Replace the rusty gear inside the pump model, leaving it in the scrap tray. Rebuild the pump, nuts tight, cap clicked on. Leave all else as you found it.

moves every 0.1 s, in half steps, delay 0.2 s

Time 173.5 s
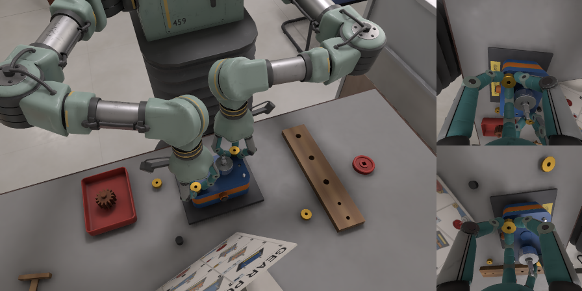C553 R480670346500600500533500594020t500482646i515509645m484509646e411598354 L503670371500600500580499440020t500518645i517491645m485491645e568614396

R500498502500620500500 L502498502500620500500
R500498502500622500500 L502498502500620500500e504468499
R498498502500584500500 L502498502500584500500
L502498502500540500500
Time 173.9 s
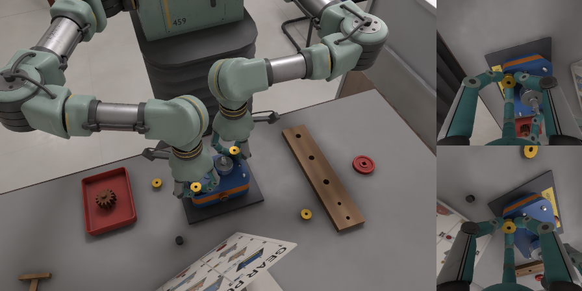C553 R480670346500600500571500570020t500482646i516509645m485509645e410601354 L503670371500600500544500410020t500518645i516491645m485491646e568609395

R501498504500510500500
hold
hold
Rt500510495i488492493m512491493 Lt500491496i487508493m514506493
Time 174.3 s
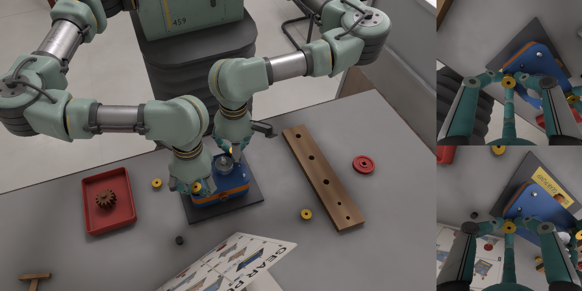C553 R480670346500600500592500539020t500482646i515509645m485509646e410604354 L503670371500600500508500400020t500518645i516490645m485491646e568607395

R500498502500490502500t500504498i496497498m504497498 L502498502500490500500t500497499i495503498m505502498
R500498502500452502500t500499500i501500500m499500500 L502498502500452500500t500501500i501500500m499500500
R500498502500410500500t500498500i502501500m498501500 L502498502500408500500t500502500i502499500m499499500
R500498502500380500500 L502498502498378500500m499500500
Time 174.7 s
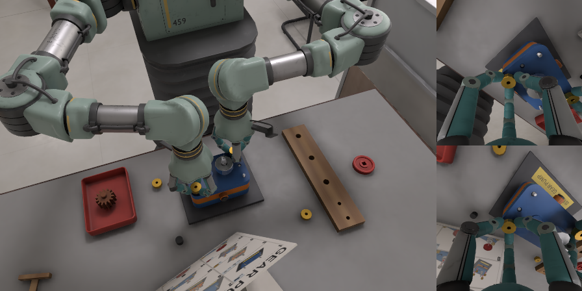C553 R480670346500600500591500543021t500481646i516510646m484509646e410604354 L503670371500600500512500401021t500518646i517490646m484491646e568607395

R500498502498378500500t500501500i499498500m502500500 L500498502498378500500t500499500i498501500m502502499
R500496502498416500500t500507497i491494496m510495496 L500498502500416500500t500493498i490505496m510507495
R501496504500468500500t500513495i484491492m517491492 L501498504500468500500t500488495i484509492m517511491
R501496504500536500500t500511495m516492492 L500498502500536500500t500487494i482510490m518511490
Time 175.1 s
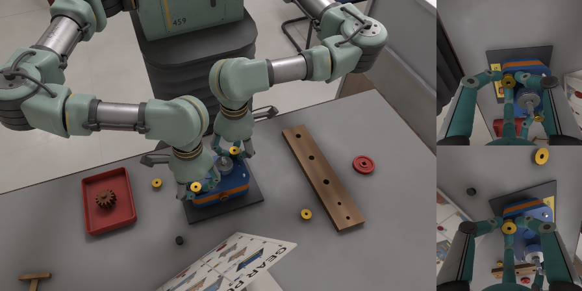C553 R480671346500600499541501591024t500480646i517510646m482509646e411600354 L503670370500600499574500433024t500519646i518490646m483490646e569612396

R501496504500590500500t500508497i489493494m512495494e502514500 L500496502500590500500e500480498
R499496504500620500500 L500496502500620500500m517509491
R499496504500622500500t500506498i491495496m509496496 L501496504500622500500t500492496i487507493m513506493
R499496504500584500500t500502499i497499499m503498499 L501496504500584500500t500497499i496503498m505502498
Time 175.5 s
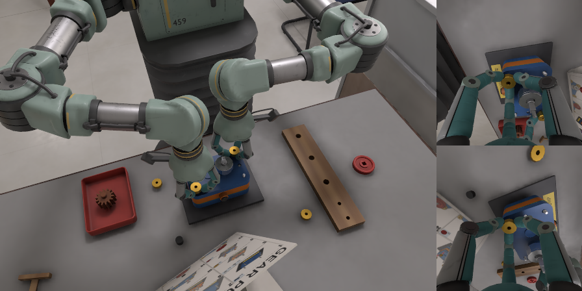C553 R480670346500600499563500577020t500481645i516509646m484508646e411600354 L503671370500600500554500416020t500517645i517490645m484492646e568612396

R499496504500534500500t500499500i501501500m499500500 L501496504500532500500t500501500i501500500m500499500
R501496504500464500500t500498500i502501500m499501500 L501496504500464500500t500502500i502499500m499499500
R501498504500412500500 L500496502498412500500
R500498502500380500500 L500498502500380500500i501500500
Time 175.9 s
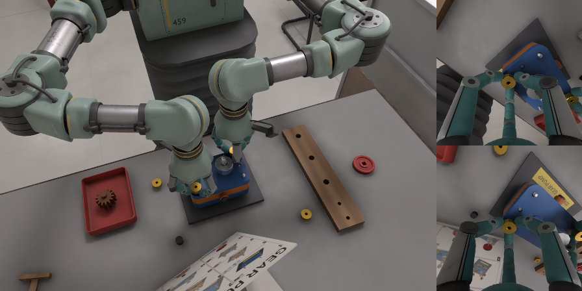C553 R479670346500600499590500543024t500480646i517510646m482509646e410603354 L503670371500600500513500401023t500518646i518490646m483491646e568607395

R500498502500378500500t500502501i498499501m500501500 L502498502500378500500t500502501i502499501m502500501
R500496502500416500500t500504499i494497498m506497498 L500498502500416500500t500497499i494503498m506503498
R500496502500468500500t500509496i488493494m513493494 L500498502500468498500t500491496i487507494m513507493
R500498502500536500500t500513493i483490490m519490490 L501498504500536500500t500486494i482510490m518510489
